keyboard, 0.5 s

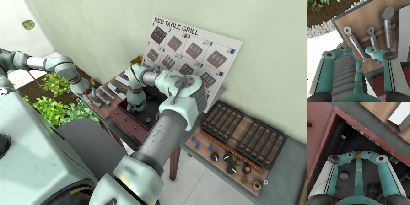R -139 634 494, -18 98 3, 63 9 77, 12, tips 0 -14 147, 12 7 147, -12 7 146. L -401 622 574, 7 99 10, 58 -12 81, 38, tips 0 27 147, 23 -13 146, -23 -13 146. Base. Camera 676, -5 77 64, 100 7 0

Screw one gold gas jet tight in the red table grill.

R> k10 e55 j2 x12 thumb 0 7 -4 index -9 -4 -5 middle 7 -5 -5
